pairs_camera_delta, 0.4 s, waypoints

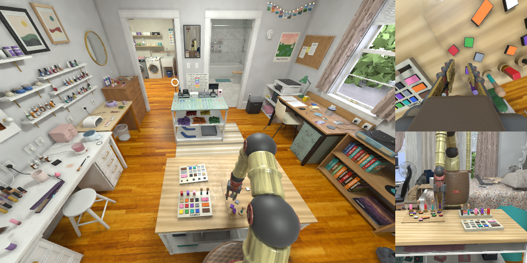R 253 503 1008, -1 79 61, 94 22 -27, 35. Base. Camera 1092, 0 -79 -61

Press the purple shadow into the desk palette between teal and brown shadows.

position x=+11 y=+31 z=-24 rotation rx=-0.6 ry=+2.8 rz=+1.6 | base forward=+0 left=+0 turn_left=+0.0
